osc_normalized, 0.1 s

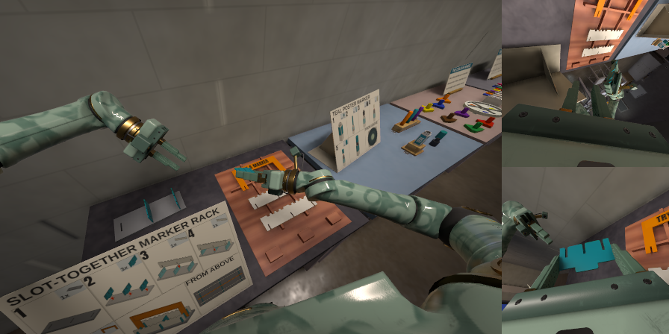R 460 -105 233, 63 73 -26, 45 -62 -65, 91. L 509 90 289, -37 -65 -67, 25 -76 60, 24. Base. Camera 125 -21 629, 66 -18 -73, -26 -97 0

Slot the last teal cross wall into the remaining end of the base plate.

[-0.033, 0.114, 0.094, 0.025, -0.013, 0.088, -0.49, -0.027, -0.031, 0.082, -0.082, 0.073, -0.030, 0.57, 0.000, 0.000, 0.000]
